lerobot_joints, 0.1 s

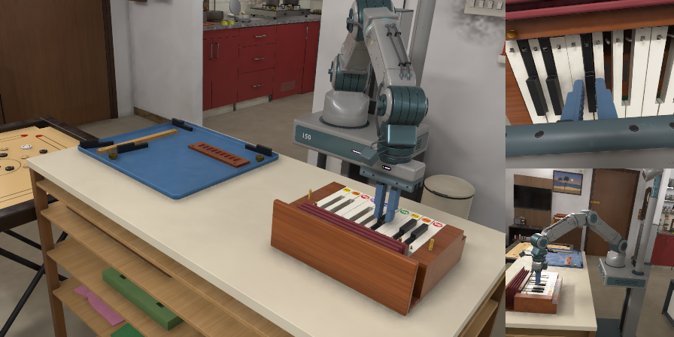R joints -35 54 8 62 -7 64 43, 574 414 105, 0 0 -100, -2 -100 0, 14. Torso joints 522. Base. Camera 1388 765 551, -69 -60 -39, -67 74 4
{"j1.pos": -35.0, "j2.pos": 53.8, "j3.pos": 7.6, "j4.pos": 62.4, "j5.pos": -6.7, "j6.pos": 64.2, "j7.pos": 43.4, "grip.pos": 12, "t1.pos": 522.5, "forward.pos": 0.0, "left.pos": 0.0, "turn_left.pos": 0.0}

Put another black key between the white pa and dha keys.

{"j1.pos": -34.1, "j2.pos": 50.4, "j3.pos": 7.9, "j4.pos": 63.9, "j5.pos": -6.6, "j6.pos": 66.1, "j7.pos": 41.8, "grip.pos": 12, "t1.pos": 522.5, "forward.pos": 0.0, "left.pos": 0.0, "turn_left.pos": 0.0}
